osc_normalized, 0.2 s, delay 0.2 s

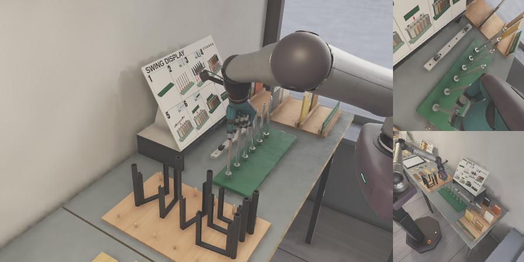R 475 -172 175, 9 30 -95, -26 -91 -31, 0, tips 15 35 124, 16 56 126, 7 45 63, -10 43 56, -22 42 51. Base. Camera 393 773 773, 17 -83 -53, -98 -21 1

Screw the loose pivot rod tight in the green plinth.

[0.002, 0.002, 0.005, 0.000, 0.000, -0.674, 1.00, 0.000, 0.000, 0.000, 0.000, 0.000, 0.000, 0.000, 0.000, 0.000, 0.000, 0.000, 0.000, 0.000, 0.000, 0.000, 0.000, 0.000, 0.000]
